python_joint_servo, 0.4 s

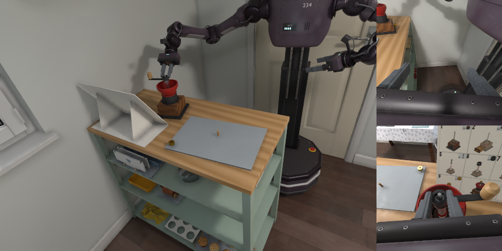R joints -19 60 47 92 -64 -4 -121, 514 -572 1102, 81 11 -57, 13 -99 0, 27. L joints 9 67 -14 128 -69 42 -147, 289 103 1088, -31 -88 -36, -95 33 0, 110. Torso joints 793. Base. Camera 1443 98 1574, -69 -44 -58, -44 89 -15
right.servo_j([-0.332, 1.051, 0.823, 1.609, -1.120, -0.061, -2.113])
right.gripper.move(0.027)
left.servo_j([0.165, 1.167, -0.245, 2.225, -1.204, 0.735, -2.571])
left.gripper.move(0.110)
torso.move(0.793)
base.move(0.000, 0.000, 0.000)

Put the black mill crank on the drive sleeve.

right.servo_j([-0.339, 1.037, 0.809, 1.606, -1.100, -0.062, -2.131])
right.gripper.move(0.000)
left.servo_j([0.168, 1.166, -0.247, 2.224, -1.205, 0.735, -2.571])
